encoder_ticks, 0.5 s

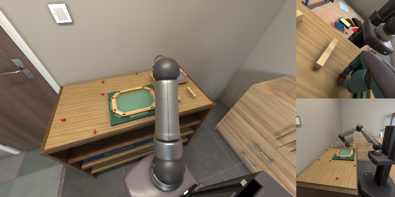R joints 28 47 -4 66 -8 103 162, 449 -278 30, 0 0 -100, -97 23 0, 0, tips 15 36 125, 16 56 127, 6 44 74, -10 40 66, -22 39 60. Torso joints 537. Base. Camera 12 113 602, 59 -34 -73, -49 -87 0
2362,2581,1998,2796,1959,3217,3894,0,15,36,125,16,56,127,6,44,74,-10,40,66,-22,39,60,537,0,0,2048

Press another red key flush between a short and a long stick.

2356,2549,1993,2785,1956,3260,3883,0,16,52,119,18,40,120,6,44,69,-10,40,61,-20,39,55,537,0,0,2048
